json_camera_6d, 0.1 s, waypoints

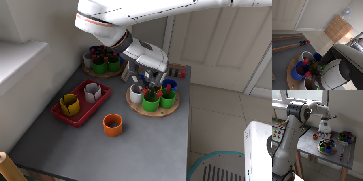R 38 -19 653, 2 73 68, 97 -16 15, 1, tips 22 50 176, 24 81 178, 9 64 89, -15 61 79, -31 59 72. Base. Camera 493, 5 -74 -67
{"arm": {"position": [0.038, -0.019, 0.653], "rotation": [-0.223, -0.662, 0.715, 0.975, -0.164, 0.152], "gripper": 0.001, "thumb": [0.022, 0.050, 0.176], "index": [0.024, 0.081, 0.178], "middle": [0.009, 0.064, 0.089], "ring": [-0.015, 0.061, 0.079], "little": [-0.031, 0.059, 0.072]}, "base": [0.000, 0.000, 0.000]}

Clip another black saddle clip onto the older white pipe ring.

{"arm": {"position": [0.038, -0.013, 0.659], "rotation": [-0.240, -0.658, 0.714, 0.971, -0.174, 0.166], "gripper": 0.000, "thumb": [0.025, 0.071, 0.169], "index": [0.026, 0.060, 0.169], "middle": [0.009, 0.064, 0.089], "ring": [-0.015, 0.061, 0.079], "little": [-0.030, 0.058, 0.073]}, "base": [0.000, 0.000, 0.000]}
